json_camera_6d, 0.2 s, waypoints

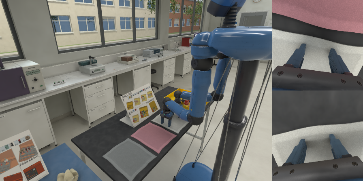R 389 241 1485, 3 92 39, 74 25 -63, 62. L 266 297 1365, 3 92 40, -74 -25 63, 62. Base. Camera 832, -3 -92 -39
{"right": {"position": [0.389, 0.241, 1.485], "rotation": [0.676, -0.310, 0.668, 0.736, 0.246, -0.630], "gripper": 0.062}, "left": {"position": [0.266, 0.297, 1.365], "rotation": [-0.674, 0.313, -0.669, -0.738, -0.246, 0.629], "gripper": 0.062}, "base": [0.000, 0.000, 0.000]}

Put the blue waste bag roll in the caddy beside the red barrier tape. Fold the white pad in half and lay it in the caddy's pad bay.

{"right": {"position": [0.389, 0.242, 1.485], "rotation": [0.676, -0.310, 0.668, 0.736, 0.247, -0.630], "gripper": 0.062}, "left": {"position": [0.266, 0.300, 1.366], "rotation": [-0.674, 0.313, -0.669, -0.738, -0.245, 0.629], "gripper": 0.062}, "base": [0.000, 0.000, 0.000]}
